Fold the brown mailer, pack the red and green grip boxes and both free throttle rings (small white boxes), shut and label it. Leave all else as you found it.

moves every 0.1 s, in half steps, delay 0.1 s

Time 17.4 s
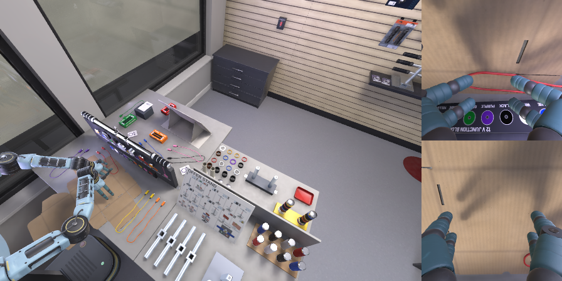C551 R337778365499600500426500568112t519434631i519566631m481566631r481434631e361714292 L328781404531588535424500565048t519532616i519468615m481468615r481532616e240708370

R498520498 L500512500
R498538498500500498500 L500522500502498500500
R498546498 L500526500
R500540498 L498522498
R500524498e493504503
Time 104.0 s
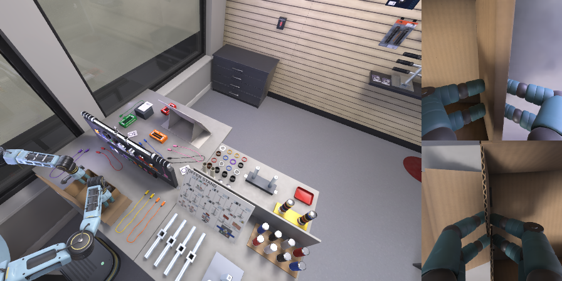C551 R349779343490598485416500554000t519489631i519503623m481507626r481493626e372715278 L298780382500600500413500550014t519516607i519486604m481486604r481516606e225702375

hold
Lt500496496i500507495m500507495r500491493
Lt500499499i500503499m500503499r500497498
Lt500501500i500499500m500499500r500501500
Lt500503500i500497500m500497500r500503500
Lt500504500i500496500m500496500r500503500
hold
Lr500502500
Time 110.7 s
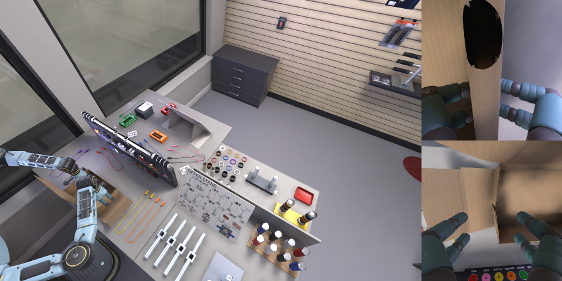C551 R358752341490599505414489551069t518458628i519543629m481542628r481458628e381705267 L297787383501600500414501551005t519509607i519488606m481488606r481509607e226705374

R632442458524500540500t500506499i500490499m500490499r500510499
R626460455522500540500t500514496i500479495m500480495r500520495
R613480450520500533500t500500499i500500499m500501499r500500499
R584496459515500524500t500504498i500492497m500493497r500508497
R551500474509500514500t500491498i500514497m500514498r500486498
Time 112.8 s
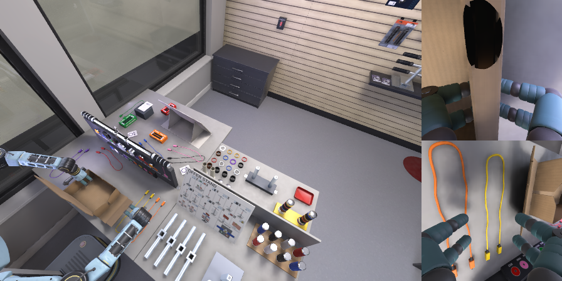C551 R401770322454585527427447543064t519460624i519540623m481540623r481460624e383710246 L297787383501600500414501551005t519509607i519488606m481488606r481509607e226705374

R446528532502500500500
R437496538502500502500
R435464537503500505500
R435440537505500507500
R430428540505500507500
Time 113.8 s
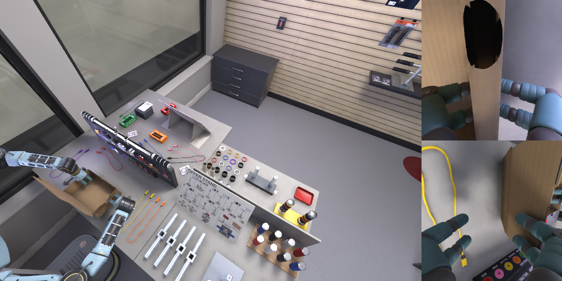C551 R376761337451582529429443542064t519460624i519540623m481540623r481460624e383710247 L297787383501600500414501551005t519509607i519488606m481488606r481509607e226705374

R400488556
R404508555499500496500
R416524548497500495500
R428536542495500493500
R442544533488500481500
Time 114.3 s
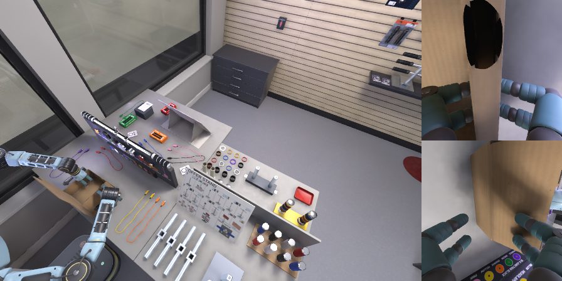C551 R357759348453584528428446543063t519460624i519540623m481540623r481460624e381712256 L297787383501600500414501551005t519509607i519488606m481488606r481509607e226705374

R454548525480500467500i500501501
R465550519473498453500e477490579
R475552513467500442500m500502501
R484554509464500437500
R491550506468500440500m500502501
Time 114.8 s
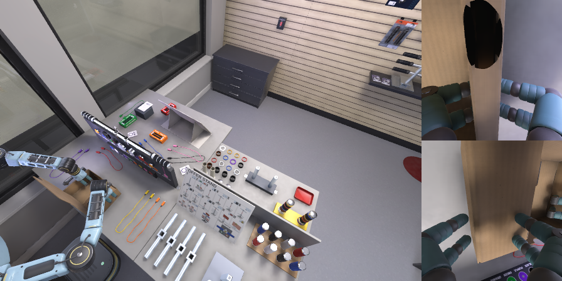C551 R349768352473595515418469548064t519460624i519540624m481539623r481460624e377713269 L297787383501600500414501551005t519509607i519487606m481488606r481509607e226705374

R497536505477500456500
R500520502
hold
hold
Ri500500499m500499500
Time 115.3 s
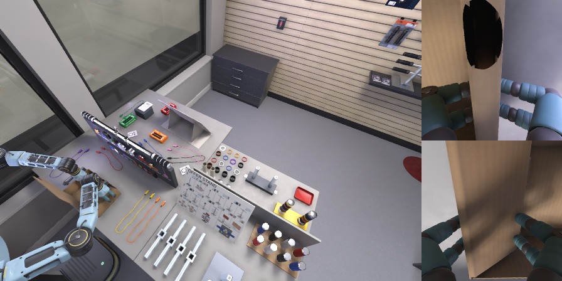C551 R348775353500600500414500551064t519460624i519540624m481541624r481460624e371712281 L297787383501600500414501551005t519509607i519487606m481488606r481509607e226705374

hold
R502508498t500507493i500501500r500506493
R505518497i500500501
R505528495t500505495r500506494
R505530495t500502501i500491498m500491499r500504501
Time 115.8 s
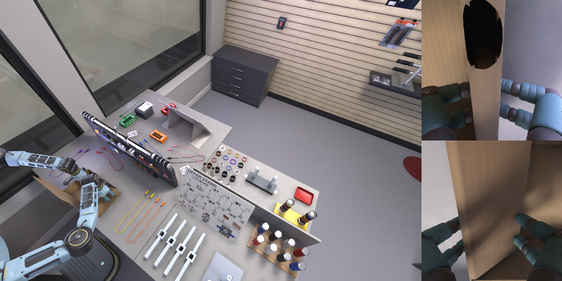C551 R348776353500600500414500551060t519464619i519541623m481541624r481464620e371712281 L297787383501600500414501551005t519509607i519487606m481488606r481509607e226705374

R505532495498500498500t500509500i500475493m500475494r500516499
R507528495t500517497i500464486m500464487r500527493
R507522495497500495500t500519494i500469487m500468487r500529489
R505518497497498495500t500515492i500484489m500483488r500525486
R500516500497498495500t500516481i500490481m500489479r500523475
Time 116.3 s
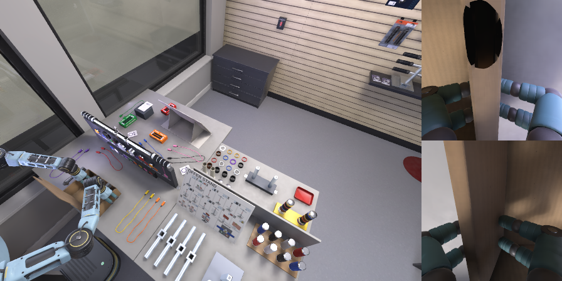C551 R351781351502600499414502551020t518476617i519513615m481513617r481477617e371714280 L297787383500600500414501551005t519509607i519487606m481488606r481509607e226705374

R500516500497498495500m500490480
R500510500497498495500t500513486i500491485m500490484r500519479
R498502500t500508493i500494493m500493492r500514487
R496498501500498500500i500498499m500498499r500511492
R496498501i500500501m500500501r500509493
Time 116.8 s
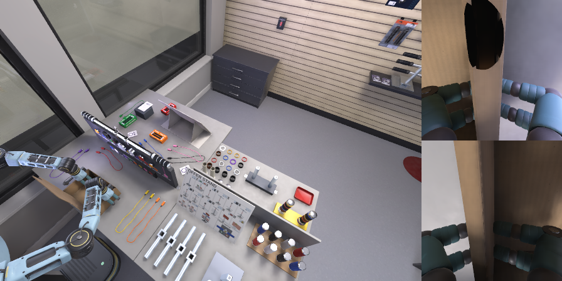C551 R353784350505600497414505551006t519486606i519508602m481508602r481486605e371714280 L297787383501600500414501551005t519509607i519488606m481488606r481509607e225705374

R498498500503500505500t500505494
R498498500506500509500t500512492i500492497m500492497r500517490
R500498498507500514500i500491496r500516489
R500496498509498514500t500511492m500491496r500516489
R500496498509498514500i500491495
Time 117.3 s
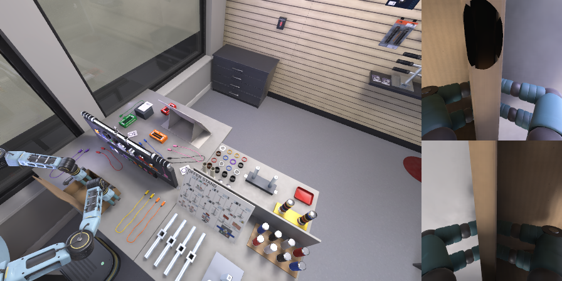C551 R353784350500600500414500551003t519489606i519508604m481509605r481489605e372715278 L297787383501600500414501551005t519509607i519488606m481488606r481509607e225705374

R500496500508498512500i500490494r500514489
R500498498506500509500m500490494
hold
hold
hold
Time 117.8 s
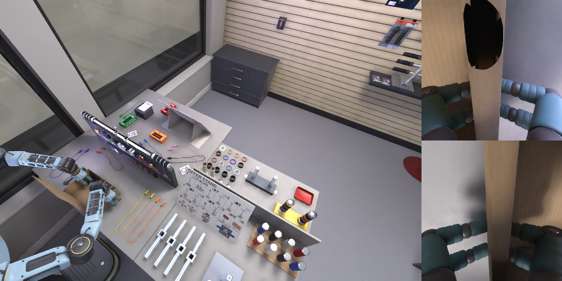C551 R353783350492600505414491550003t519490605i519509606m481510606r481490605e374715274 L297787383501600499414501551005t519509607i519487606m481488606r481509607e225705374

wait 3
R502500498
R505500497
hold
hold
R502500498
hold
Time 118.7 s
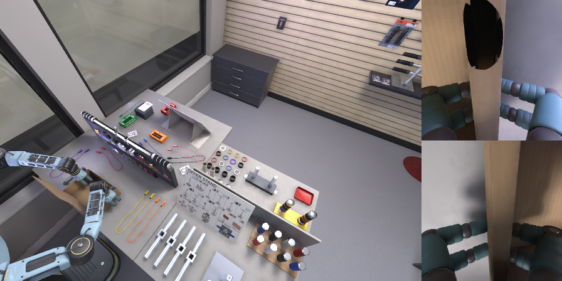C551 R353783350492600505414491551003t519490605i519510606m481510606r481490605e374715273 L297787383501600499414501551005t519509607i519487606m481487606r481509607e226705374

hold
R505502497494498491500t500507494i500493496m500493497r500511491
R507506497489498483500t500505496i500495499m500496499r500508494
R505516497489500483500t500504496i500497500m500498500r500507495
R503524497t500503497i500498500m500499500r500505495
R503528497t500502498i500499500m500500501r500505496
R503528497i500499500m500500501r500503497 Lm500502499
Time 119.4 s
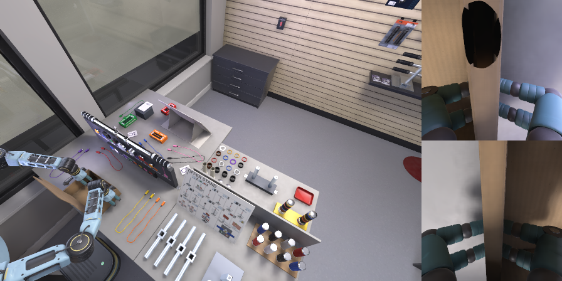C551 R354784349500600501414499551004t519490605i519511607m481511607r481491605e372715276 L297787383501600500414501551005t519509607i519487607m481487606r481509607e226705374

R500526498r500501500
R500522498t500501498r500500501
R500522498i500498500r500500502
R500524498t500501499
Rt500499501i500497497m500496496
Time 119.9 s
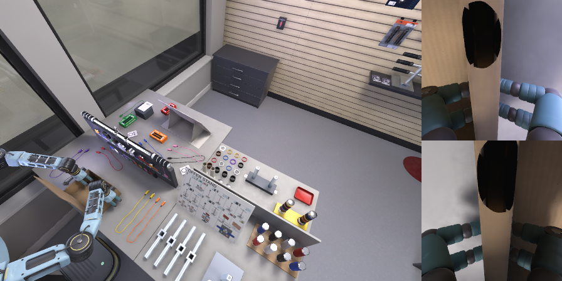C551 R354787349500600500414500551006t519490605i519512608m481513609r481491604e372716277 L297787383501600500414501551005t519509607i519487607m481487606r481509607e226705374

hold
Li500503498
Ri500497498m500497497
hold
Li500502499
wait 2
R501510496i500499499m500499499r500501500 L500502498t500499500i500501500m500501500r500499500
R500496498i500500499m500500501r500500499e503490503 L501492496t500501500i500501500m500501500r500501500
R500484498t500498500i500502500m500502500r500498500 L503482497t500502500i500498500m500498500r500502500
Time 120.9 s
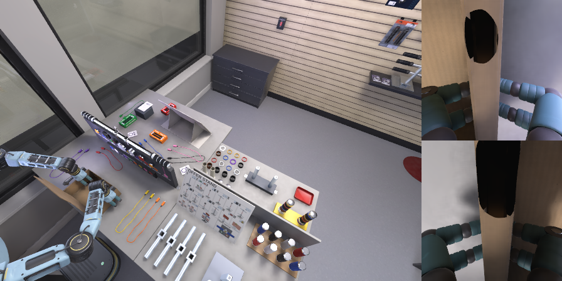C551 R354787349500600500414500551007t519489606i519513607m481513608r481490605e372716277 L297787383500600499414500551006t519509607i519487607m481487606r481509607e226705374

R500468498t500495500i500504500m500504500r500496500 L503470495t500504500i500496500m500496500r500504500
R497446497t500489501i500510501m500510500r500488502 L503454495t500512500i500489501m500489501r500512500
R497424495t500487504i500512503m500512502r500484505 L499442494t500515503i500487505m500487505r500517503
R497406497r500488505 L498428498i500491503m500491504r500513503
R498394498t500494503 L498418500
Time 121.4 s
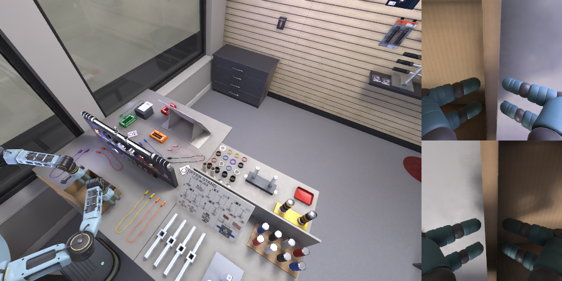C551 R354778349500600500414500551029t519478609i519522609m481523609r481478608e374712276 L298779382501600499414501551030t519523609i519477610m481477609r481522609e225702375

R500388498i500503501m500502501 L500408500m500498501r500502501
R508386493i500501501m500501501 L498406500e492454507
R525394481 L498402500e495456505
R544404464r500499500 L496402499e491454504
R571416446e534458446 L494402501
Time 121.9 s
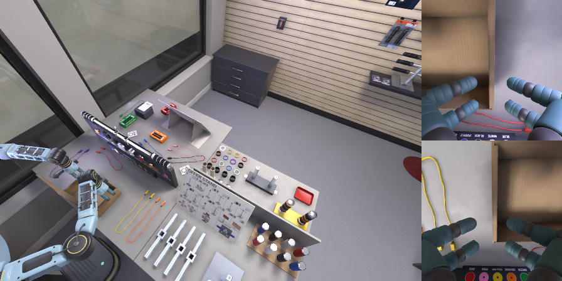C551 R356756348500600500414500551036t519474611i519526611m481526611r481474611e377705275 L298761382501600499414501551036t519526610i519474610m481474611r481526610e222694376

R587424435 L491402504
R588434433 L489408506
R578446441 L487420505i500499501
R551464460 L489448504
L492472500
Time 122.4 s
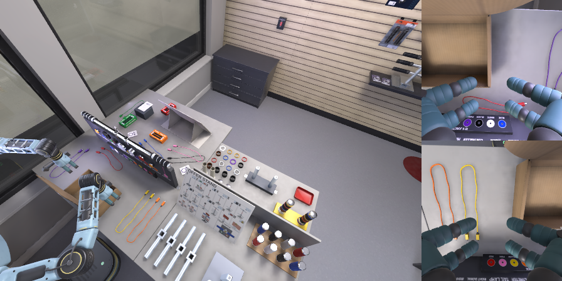C551 R372742336500600500414500551036t519474611i519526611m481526611r481474611e384697262 L296743383501600499414501551036t519526610i519474611m481474611r481526610e219686377

hold
R503498497
L498500500
hold
Lt500502503i500499502m500498502r500502503
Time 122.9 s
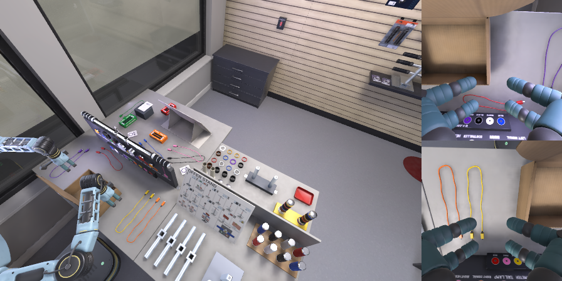C551 R375741335500600500414500551036t519474611i519526611m481527611r481474611e384696259 L295741384500600499414501551037t519526610i519473611m481474611r481526610e219685377

Lt500511512i500490511m500489511r500511512
Lt500524519i500476519m500475519r500525519
Lt500531517i500467518m500467518r500533518
Lt500526509i500471510m500471510r500529510
hold
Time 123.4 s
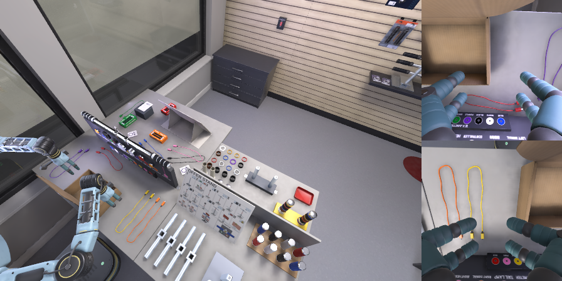C551 R375741335500600500414500551036t519474611i519526611m481527611r481474611e384696259 L295741384500600499414501551091t519554631i519447631m481447630r481553630e219685377

Lt500508500i500491500m500491500r500509500
hold
hold
Rt500498503i500502503m500502503r500498503
Rt500489512i500511512m500510512r500490512
Rt500477519i500525519m500525519r500475519
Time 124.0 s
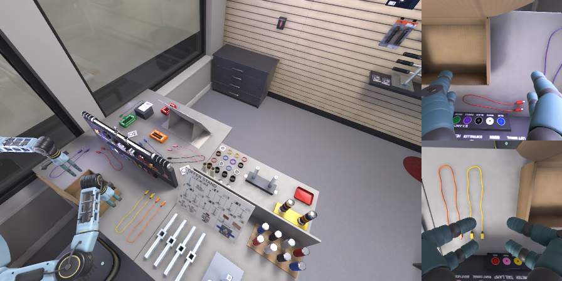C551 R375741335500600500414500551039t519472612i519527612m481528612r481473612e384696259 L295741384500600499414501551112t518566631i519434631m481434631r481566631e219685377

Rt500469517i500533517m500533517r500467517
Rt500474509i500528510m500529510r500471510
Ri500517503
Rt500492499i500509500m500509500r500491500
hold
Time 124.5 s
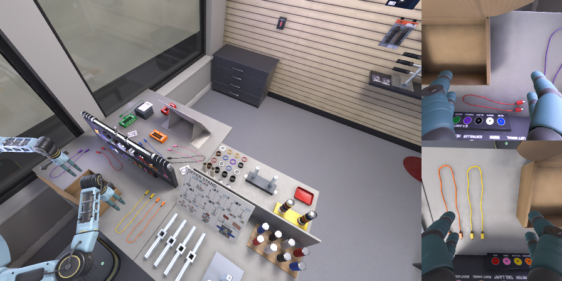C551 R375741335500600500414500551110t519437632i519563631m481564631r481436631e384696259 L295741384500600499414501551112t518566631i519434631m481434631r481566631e219685377

Rt500498500
Rt500499500 L495490497500512500500t500488500i500512500m500512500r500488500
L489474496500534500500
L481456494502554500500t500490499m500511499r500489499
L477448493502568500500t500490499i500509499m500510499r500490499
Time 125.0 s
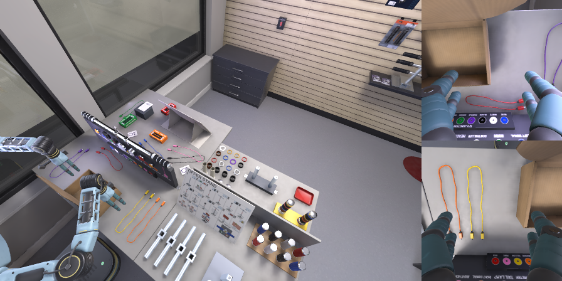C551 R375741335500600500414500551112t519434631i519566631m481567631r481434631e384696259 L295739383500600499419501559096t518556632i519443632m481443632r481557632e218685377

L475444491502574500500t500489500i500510500m500511500r500489500
L475444491500576500500t500488500i500510499m500512500r500488500
L474444488500576500500t500488500i500511500m500512500r500488500e484476497
L471448484500576500500t500488500i500511500m500512500r500488500
L469452475500576500500t500488500i500512500m500512500r500488500
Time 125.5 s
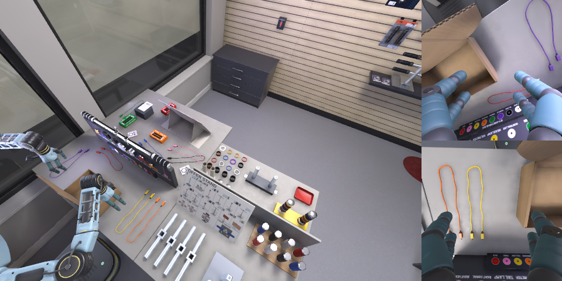C551 R375741335500600500414500551112t519434631i519566631m481567631r481434631e384696259 L290728382500600500459500591066t519539631i519457631m481459631r481541631e214681376

L466458466500576502500t500488500i500511500m500512500r500488500
L462464457502576502500t500488500i500512500m500512500r500488500
L457472444500574502500t500495500i500512500m500512500r500488500
L455480433500574500500t500494500i500511500m500505500r500495500
L453486423500576500500t500497500i500506500m500505500r500495500
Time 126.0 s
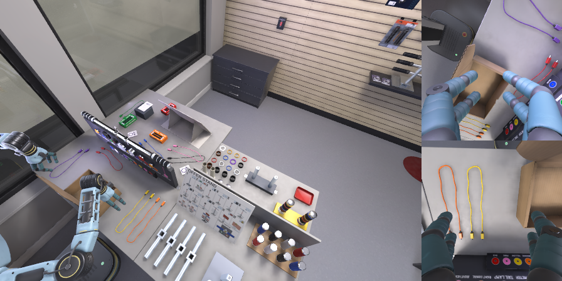C551 R375741335500600500414500551112t519434631i519566631m481567631r481434631e384696259 L283720374500600500511500599034t519524631i519473632m481476631r481525631e208679375

L475492415500568500500t500497499i500503499m500503499r500497499e488496498
L517496410500554502500t500495499i500507498m500509498r500491498e534488505
L562502411498536502500t500499500i500502500m500501500r500498500e582484509
L596506414t500501500
L615508420
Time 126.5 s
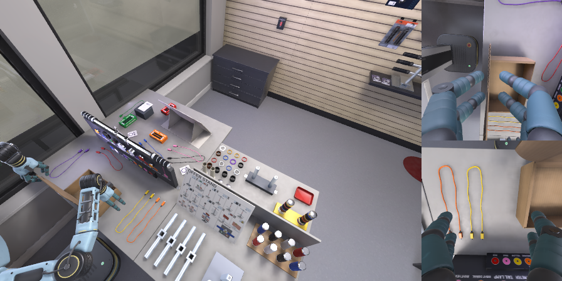C551 R374741335500600500414500551112t519434631i519566631m481567631r481434631e384696260 L284719358500600501548499587022t519519631i519481631m481481630r481519630e209677375

L621510423t500501500
L615510428r500501500
L604510434e616492474
L578506449
L547504469
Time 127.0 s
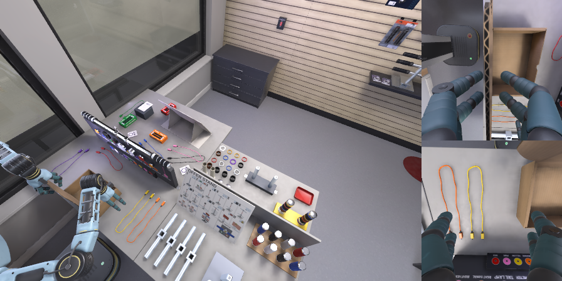C551 R375741335500600500414500551112t519434631i519566631m481567631r481434631e384696260 L307721343499600500550501586025t519521631i519479631m481479631r481520631e236676374

hold
hold
hold
hold
hold
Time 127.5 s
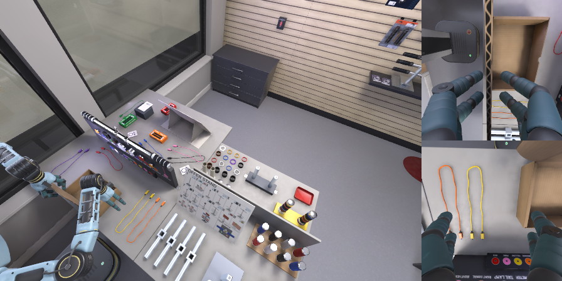C551 R375741335500600500414500551112t519434631i519566631m481567631r481434631e384696260 L311721341500600500550500587025t519521631i519479631m481479631r481521631e242675371

hold
L496498499
L494498501
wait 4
Lt500496500i500506500m500505500r500495500
hold
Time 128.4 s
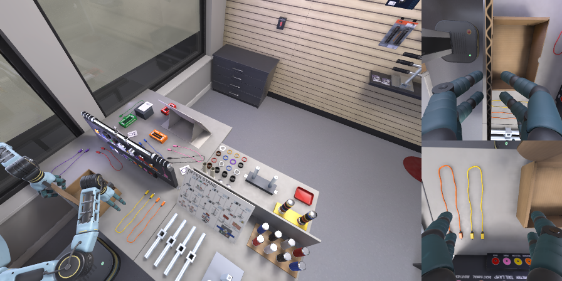C551 R375741335500600500414500551112t519434631i519566631m481567631r481434631e384696259 L311721341500600500550500587025t519521631i519479631m481479631r481521631e242675372

Lt500496500m500505500r500495500
Lt500496500i500506500m500505500r500495500
Lt500496500i500506500m500505500r500495500
Lt500496500i500506500m500505500r500495500
Lt500496500i500506500m500505500r500495500
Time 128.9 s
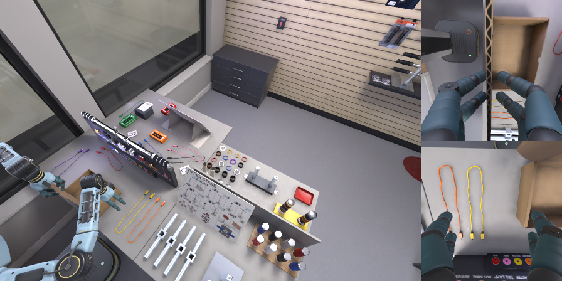C551 R375741335500600500414500551112t519434631i519566631m481567631r481434631e384696259 L311721341500600500550500587011t519514631i519487631m481486631r481514631e242675372

Lt500496500i500506500m500505500r500495500
Lt500496500m500505500r500495500
Lt500496500i500501499m500505500r500495500
Lt500496500m500505500r500500499
Lt500495498i500512495m500508496r500490496
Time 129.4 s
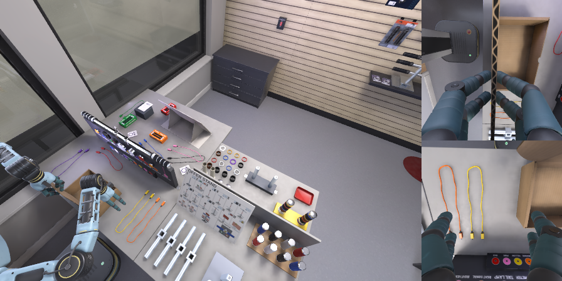C551 R375741335500600500414500551112t519434631i519566631m481567631r481434631e384696259 L311721341500600500550500587001t519509631i519492632m481492632r481508632e242675372

Lt500490494i500522489m500518490r500481490
Lt500485491i500528484m500525484r500474485
Li500526484m500523485
Li500524485
Lm500522486
hold
L498498500
hold
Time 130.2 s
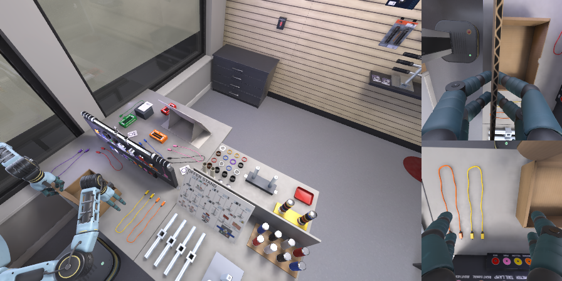C551 R375741335500600500414500551112t519434631i519566631m481567631r481434631e384696259 L311721341500600500550500587000t519508630i519495631m481494630r481507631e242675372

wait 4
L496480499
L498446500
L498414498
L498398498
L498412498
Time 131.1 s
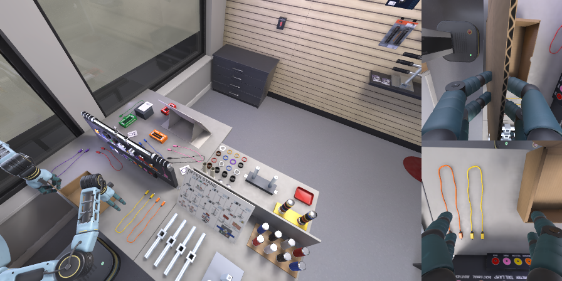C551 R375741335500600500414500551112t519434631i519566631m481567631r481434631e384696259 L311713341500600500550500587000t518508630i519495631m481494630r481507631e242672371

L498444498
hold
hold
L496496499i500523486
hold
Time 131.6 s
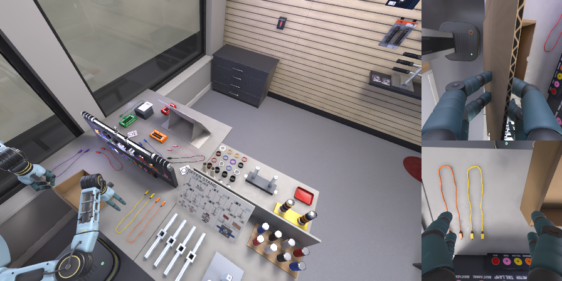C551 R375741335500600500414500551112t519434631i519566631m481567631r481434631e384696259 L312704341500600500550500587000t518508630i519495631m481494630r481507631e243668369

hold
hold
R504488491 L480494518502478498500e476490505
R514478481 L461490537502454498500
R523462468500500498500 L453488549502434498500
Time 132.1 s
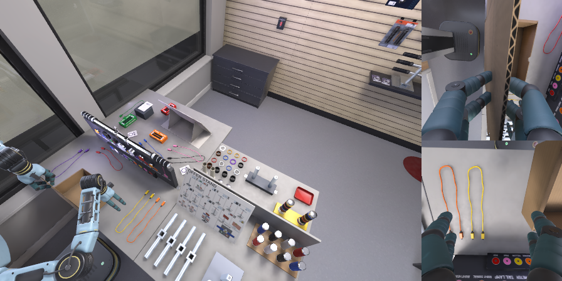C551 R375740334500600500414500551112t519434631i519566631m481567631r481434631e385696259 L310703342500600500545500589000t518508630i519495631m481494630r481507631e242668369

R529452459503502497500 L456488552500426500500
R523444458510508490500 L467492550500422500500
R513440458515516485500 L478494546500422500500
R499444465521524480500 L485494544500420500500e473490502
R490448471523526478500 L487494542500420500500
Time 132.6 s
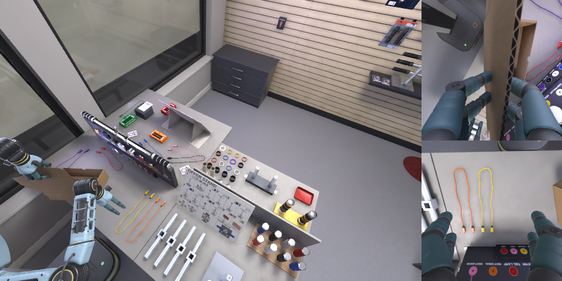C551 R380730327506600506417502555112t519434631i519566631m481567631r481434631e386693251 L304702352500600500495500600000t518508630i519495631m481494630r481507631e233666372

R484454478523528476500 L487494540500420500500
R479458481523528476500 L489496541500422498500
R479460483523528476500 L489496541502422498500
R477460485525528477500 L491496541502422500500i500522487r500475485
R477460485525528477500 L489496541502420500500e486488497
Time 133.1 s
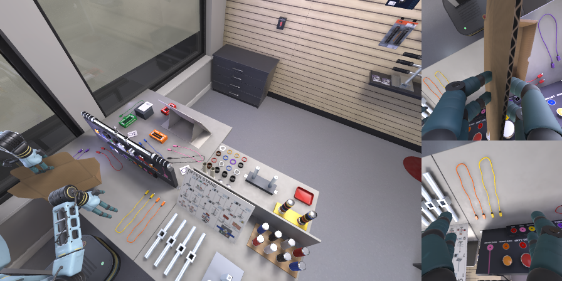C551 R378721323525595519430504571112t519434631i519566631m481567631r481434631e387690243 L302701361501600501443500582000t518508630i519495631m481494630r481507631e229665372

R477460485525528479500 L488496538500420500500
R479462485523526480500 L486496538500420498500
R480468488520524482500 L486496536500422498500
R486478491513516486500 L484496536500422498500
L485498534500422500500
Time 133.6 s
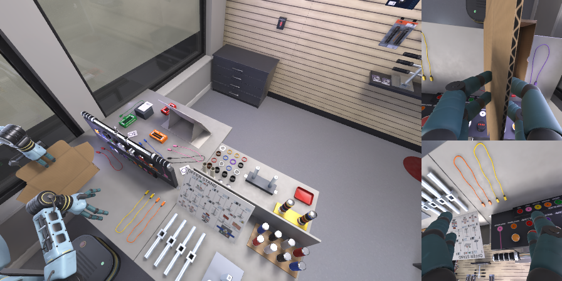C551 R374714320542586528444501583112t519434631i519566631m481567631r481434631e387689241 L300700369501600501408500540000t518508630i519495631m481494630r481507631e226663372

R497494497 L483498531500420500500e486494499
L483498531500420500500e486490497
L484498529500420500500
L484498529500420500500
L484498529500422498500
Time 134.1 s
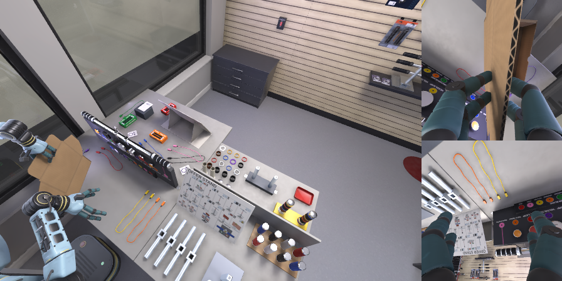C551 R374713320545585528446501584112t519434631i519566631m481567631r481434631e387688242 L297700376500600500401500485000t518508630i519495631m481494630r481507631e222662372

L483498531502422498500
L481498531500422500500
L481498531500420500500e490492498
L482498529500420500500e491490496
L484498527500424500500
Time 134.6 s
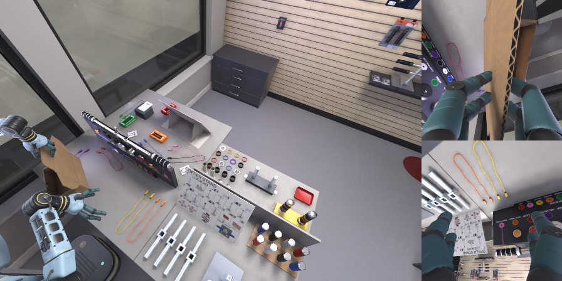C551 R374713320545585528446501584112t519434631i519566631m481567631r481434631e387688242 L294700382500600501424501435000t518508630i519495631m481494630r481507631e220662372

L488498520500446500500
L492498510500470500500
hold
hold
hold
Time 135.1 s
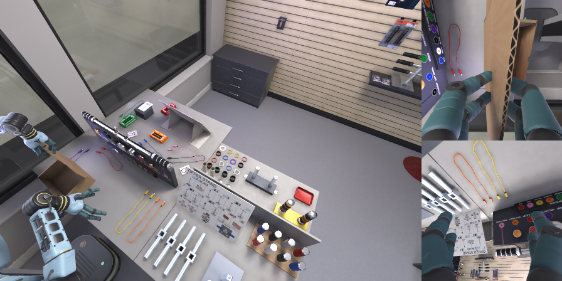C551 R374713320545585528446501584112t519434631i519566631m481567631r481434631e387688242 L292700385500600501446501416000t518508630i519495631m481494630r481507631e218661371

hold
hold
Li500522488r500475484
R496498499
hold
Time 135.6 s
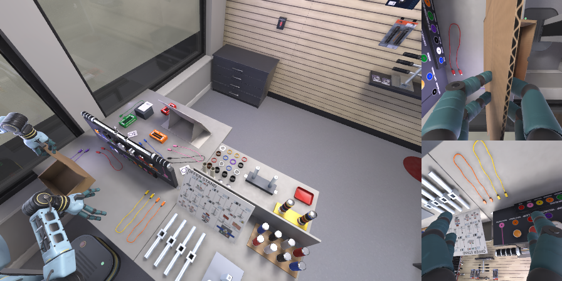C551 R374713320545585528446501584112t519434631i519566631m481567631r481434631e387688242 L292700385500600501446501416000t518508630i519495631m481494630r481507631e218661371

hold
hold
hold
B500498500
B499495500
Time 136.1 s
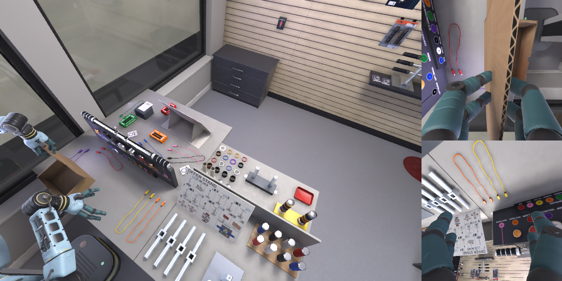C551 R373713320545585528446501584112t519434631i519566631m481567631r481434631e387688242 L292700385500600501446501416000t518508630i519495631m481494630r481507631e218661371

B498491500
B498488500
B498485500
B497481500
R498500498 B496477500
